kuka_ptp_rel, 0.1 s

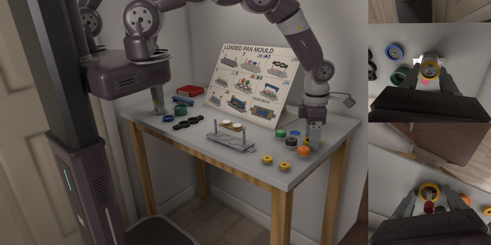R joints 44 66 25 57 0 32 -166, 400 -522 19, 0 0 -100, -86 -52 0, 72. L joints -12 33 44 113 -1 -10 0, 296 136 69, 1 0 -100, 22 97 0, 50. Torso joints 805. Base. Camera -385 -835 449, 59 70 -40, 73 -68 -10

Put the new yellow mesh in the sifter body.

R: GRIP(51.8)
L: GRIP(45.0)
